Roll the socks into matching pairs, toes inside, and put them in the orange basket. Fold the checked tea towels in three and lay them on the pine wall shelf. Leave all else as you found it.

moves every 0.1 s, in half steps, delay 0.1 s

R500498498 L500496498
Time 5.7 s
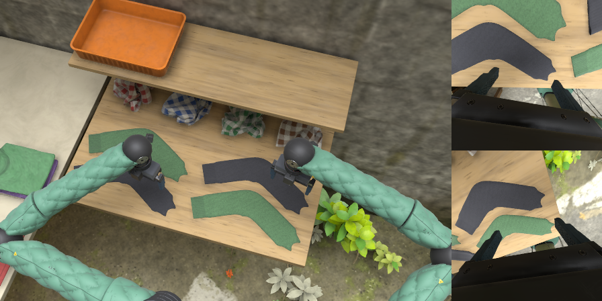C563 R558881418500600500588500453110e661843346 L441897430500600500588500453110e337881370

E510500
E534500
R502496496 E567501
E600501
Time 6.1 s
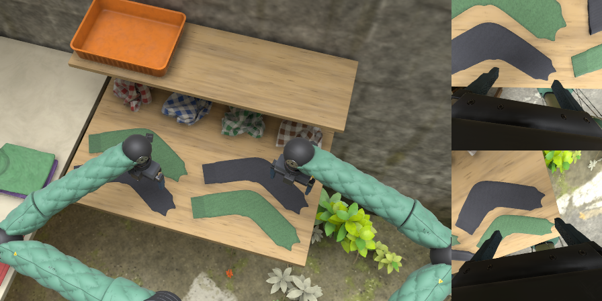C563 R558882418500600500588500453110e661843346 L441897430500600500588500453110e337881370

E625502
E633501
E626501
E602501
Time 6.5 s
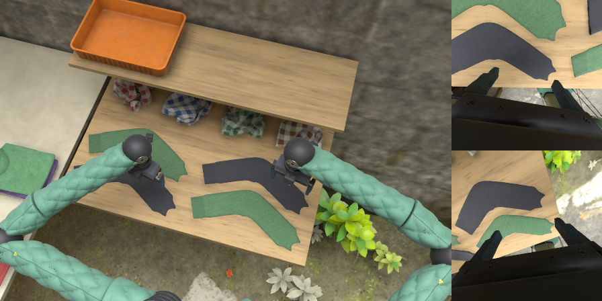C563 R559881418500600500588500453110e661843346 L441897430500600500588500453110e337881370

E566501
hold
hold
hold
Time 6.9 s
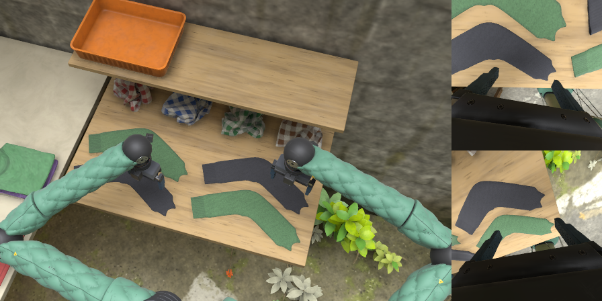C563 R559881418500600500588500453110e661843346 L441897430500600500588500453110e337881370

hold
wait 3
R500498497 L502498496
hold
Re496500508 L500498497e500490500
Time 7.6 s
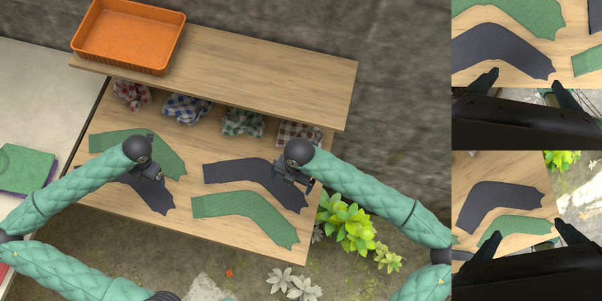C563 R559881418500600500588500453110e661843346 L441897430500600500588500453110e337881370

R500498497e497496507 Le499484498
Re499494508 Le499478498
Re499496508 Le499478498
Re499492508 Le499474498
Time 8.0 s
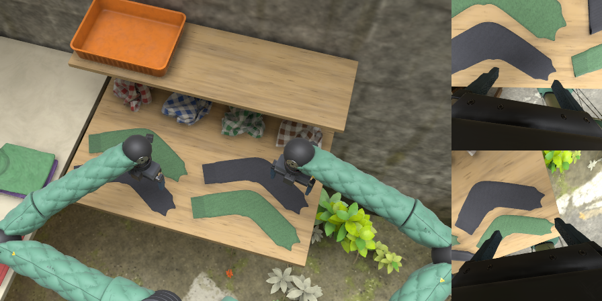C563 R559881418500600500588500453110e661842346 L441897430500600500588500453110e337878369

Re499492508 Le498472497
R500498497e499490508 Le498468497
Re499488508 L500498497e498466494
Re499486508 Le499464496
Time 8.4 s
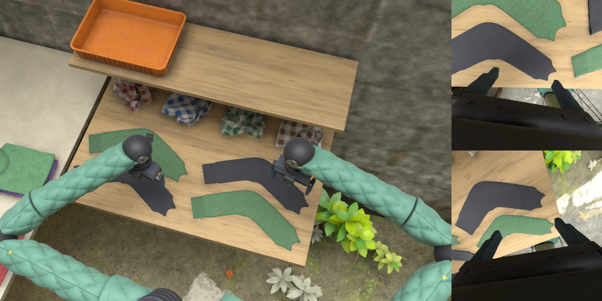C563 R559882418500600500588500453110e662839346 L441897430500600500588500453110e336873367

Re499486508 Le499460496
Re499486508 Le498460497
Re499486508 Le499460498
Re499486508 Le499458498
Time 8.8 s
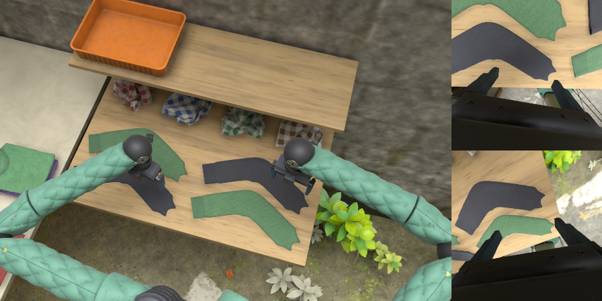C563 R559882418500600500588500453110e662835347 L441897430500600500588500453110e335866365

Re497486510 Le500456500
Re497484510 Le500456500
Re496484508 Le500454500
Re496486508 Le501458502
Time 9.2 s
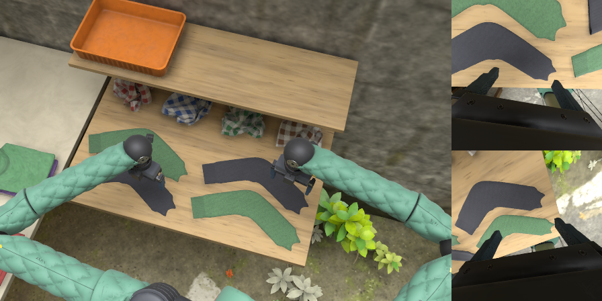C563 R558882418500600500588500453110e663830347 L441897430500600500588500453110e335857363

Re496488508 L500496497e502460503
Re496484508 Le502458503
Re496482508 Le501454504
Re496484508 Le502458506
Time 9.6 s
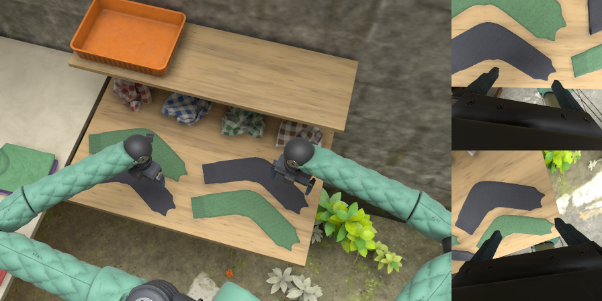C563 R558882418500600500588500453110e663826347 L441897430500600500588500453110e334849362

Re496488508 Le503462508
Re496486508 Le503460508
Re496488508 Le501460509
R500496497e495492506 Le504470509
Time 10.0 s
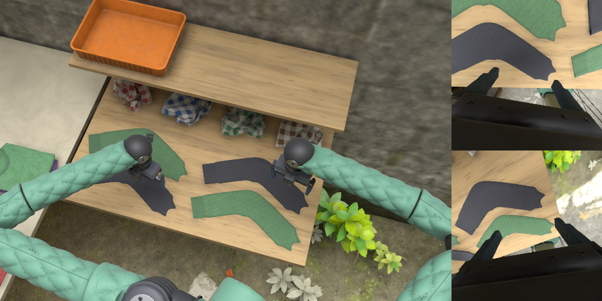C563 R559882418500600500588500453110e664822348 L441897430500600500588500453110e334841362

Re495496506 L500496497e504480509
Le504482509
hold
L500494497
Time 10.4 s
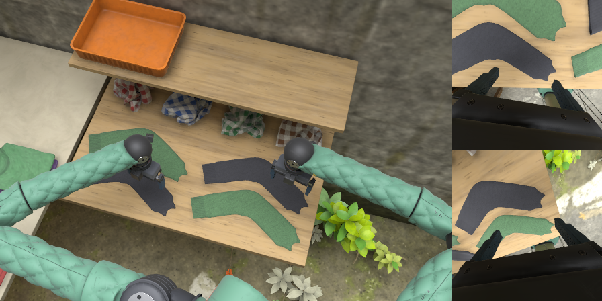C563 R559882418500600500588500453110e664820348 L441897430500600500588500453110e334837362

hold
hold
hold
L502496496
R502496496 L503496498
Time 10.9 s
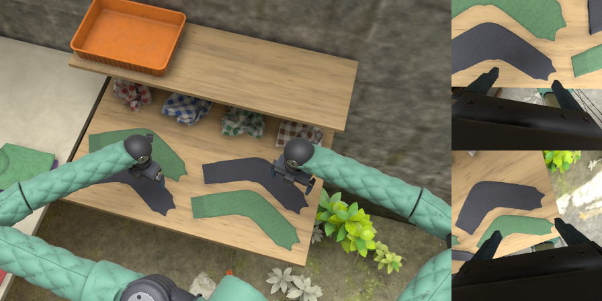C563 R558882418500600500588500453110e664820348 L441897430500600500588500453110e334837362

R505496497 L506496498 B500501501
R507496495 L508496497 B499502501
R509496496 L509496496 B499503501
R513496494 L510496497 B499504501
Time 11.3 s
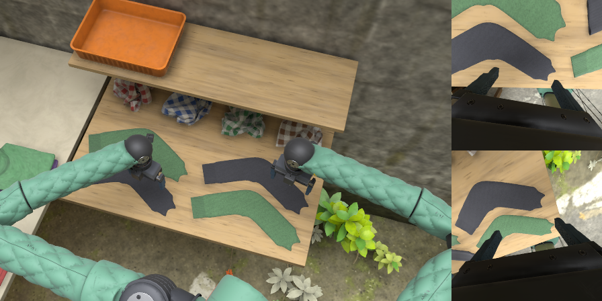C563 R559882418500600500588500453110e664820348 L441897430500600500588500453110e334837363

R514496492 L515496497 B499505502
R517498493500502500500 L518496497500502500500 B498506502
R519498492 L519496496 B498507503
R520498491 L521496495 B498507503
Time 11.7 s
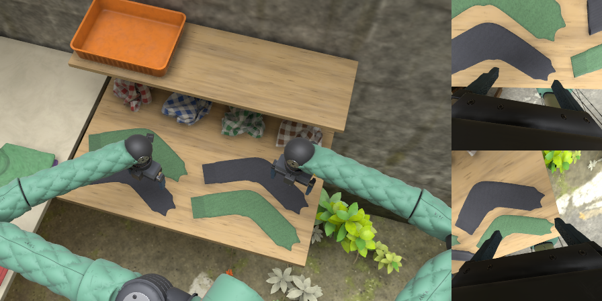C563 R559882418500600500588500452110e663820347 L441897430500600500588500452110e333835365

R523496491 L524496496 B498508503
R528496491500502500500 L527496496500502500500 B497508503
R529496489 L529496497 B497509504
R529496490500502500500 L531496496 B497510504
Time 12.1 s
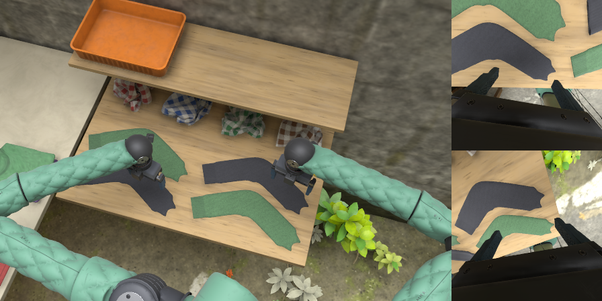C563 R559881418500600499588500453110e662820345 L441897430500600500588500453110e331833369

R532498490 L532496497500502500500 B497511505
R534498489500502500500 L534498496 B497512505
R534498486 L535496495500502500500 B497513505
R537496487500502500500e517500479 L538496496502502499500 B496513505
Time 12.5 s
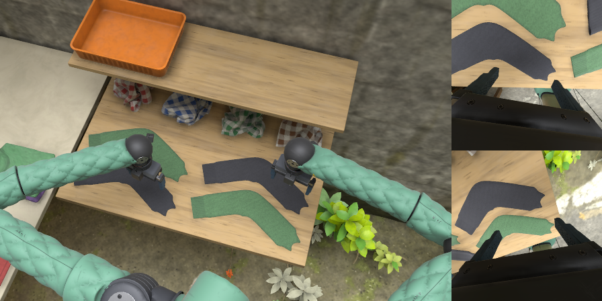C563 R559881418500600499588500453110e661820344 L441897430500600500588500453110e328829375

R539496486500504500500e518498476 L540496495502504499500e529470551 B496513505
R542496484e518498473 L542496494e532476553 B496514505
R542500484 L543498493500502500500e533482555 B496515506
R542494487502502499500 L544494498500502500500e536474555 B496515506
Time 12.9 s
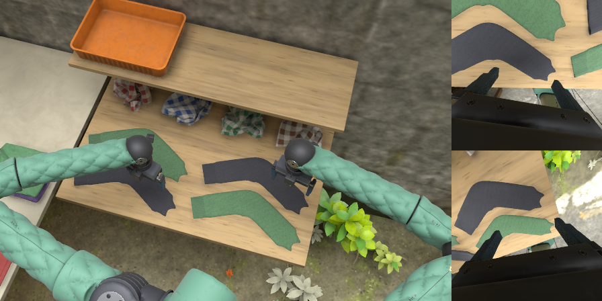C563 R559882417500600499588500453110e659820341 L441897430500600500588500453110e325825382

R544496486 L546498497 B495515506
R545498485500502500500 L546498497500502500500 B495515506
R547496485500504500500 L548494493500504500500 B495516507
R547496485 L548494494 B496516507
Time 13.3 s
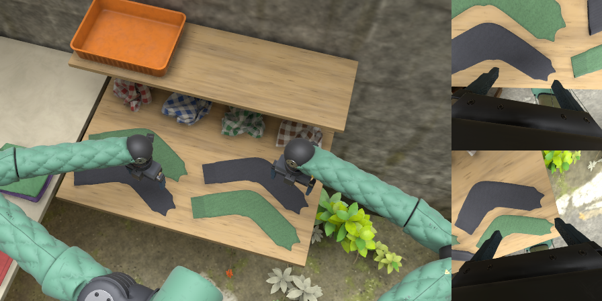C563 R559881418500600500588500453110e657820338 L441897430500600500588500453110e323820390

R549498484500502500500 L551496495500502500500 B495517507
R549498484500502500500 L550498498500502500500 B495517507
R548498483500504500500 L549498496500504500500 B495517507
R551496484 L550496494 B495517507
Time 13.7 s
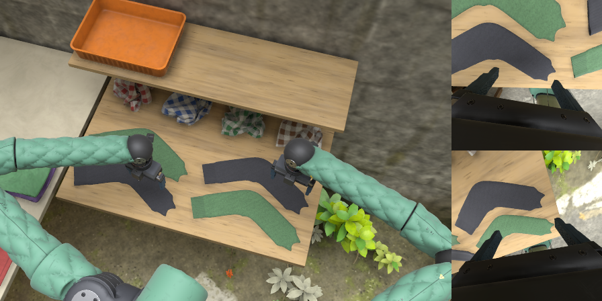C563 R559882418500600500588500453110e653820334 L441897430500600500588500453110e322814399

R553498483500502500500 L553496495502502499500 B495518507
R551496484500504500500 L553496495502504499500 B495518507
R550498483e518500467 L551498496e558468552 B495518507
R548498484500502500500e516500468 L551496496 B495517507
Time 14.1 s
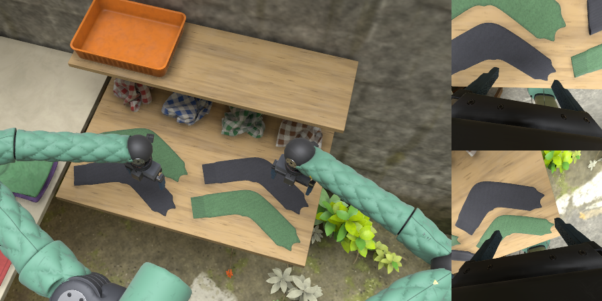C563 R559881418500600500588500452110e650821330 L441897430500600500588501452110e321809406

R552498482500502500500e517504465 L553496496500502500500 B495517507
R550498483500504500500e517506465 L552498494500504500500 B495517507
R549498485e513504470 L550496495 B495517506
R548496483500502500500e514502467 L550494496499502498500e563474541 B495517506
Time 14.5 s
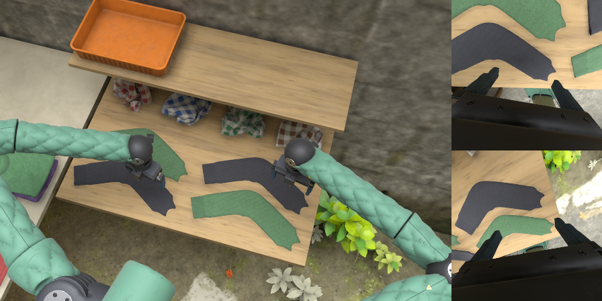C563 R559882418500600500588500453110e645820326 L441897430499600500588501453110e322803414

R548496483500502500500 L549496494499504498500e565468540 B495517507
R548494484500504500500 L550494496 B495517507
R544500486 L545500495500502500500 B496516506
R546498485500502500500 L547498496500502500500 B496516506
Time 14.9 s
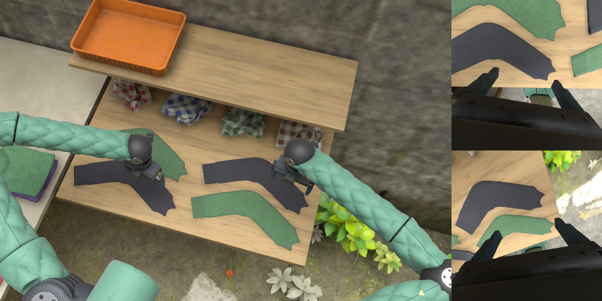C563 R559881418500600499588500452110e641820322 L441897430500600500588500453110e323798419

R543498487502502499500 L543498496500502500500 B495515506
R542498485 L543496496500502500500 B495515506
R539496485500502500500 L540496495500502500500e557482529 B496514506
R538496486500504500500 L538498497500504500500e556482528 B496513506
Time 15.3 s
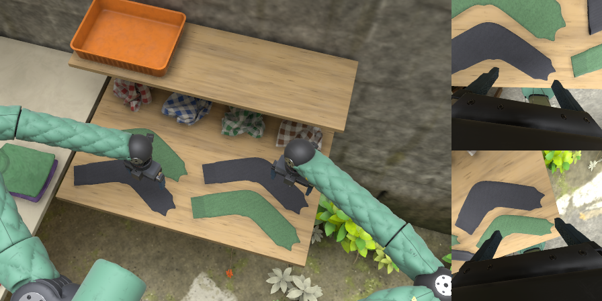C563 R559881417500600500588500453110e636821317 L441897430500600500588500453110e324795423

R539498488 L538498497e555486526 B496513505
R535498490500502500500 L536498496e547490524 B497513505
R533496491 L536496496502502499500e546490522 B497512505
R531496490500502500500 L532498498e545494521 B497511505
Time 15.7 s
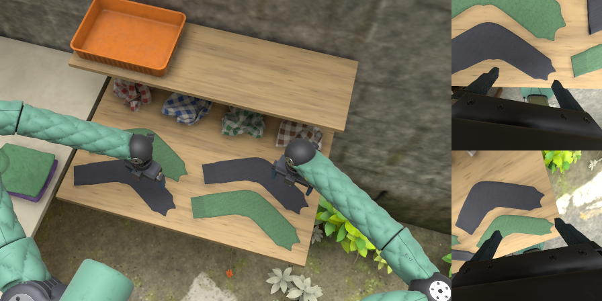C563 R559881418499600500588500453110e632821314 L441897430500600500588500453110e326790426

R530496488 L530498497500502500500e542494520 B497511504
R528496489500502500500 L527496496e539494517 B497510504
R523496492 L524496495e536496516 B497509504
R523498492499502498500 L522498496500502500500e535498515 B497509503
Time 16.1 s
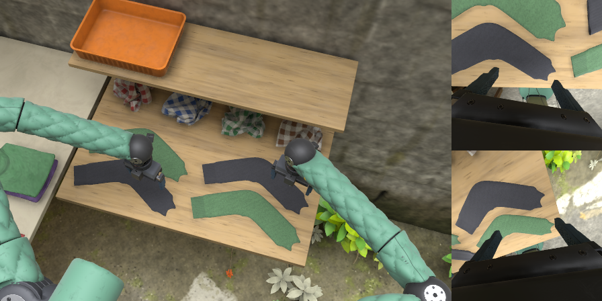C563 R559881418499600500588501453110e629821312 L441897430500600500588500453110e327788428

R521498493 L522498499 B498508503
R517498494 L517498499 B498507503
R515496495 L517498499 B498506503
R512496492500502500500 L512498497 B498505502
